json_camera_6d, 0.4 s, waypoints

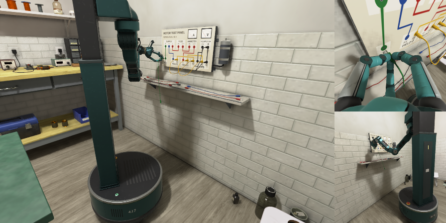R -53 -474 1512, 90 33 30, -3 71 -70, 6, tips 0 -8 150, 11 7 151, -12 7 152. Base. Camera 1133, 1 -93 -37
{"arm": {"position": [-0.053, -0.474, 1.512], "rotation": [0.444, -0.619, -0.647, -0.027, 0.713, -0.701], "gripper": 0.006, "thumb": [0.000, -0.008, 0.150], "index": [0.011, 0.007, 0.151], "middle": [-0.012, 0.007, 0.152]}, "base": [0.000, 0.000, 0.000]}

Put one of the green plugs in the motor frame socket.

{"arm": {"position": [-0.047, -0.477, 1.517], "rotation": [0.450, -0.622, -0.640, -0.011, 0.713, -0.701], "gripper": 0.000, "thumb": [0.000, -0.005, 0.149], "index": [0.002, 0.001, 0.146], "middle": [-0.001, 0.001, 0.146]}, "base": [0.000, 0.000, 0.001]}
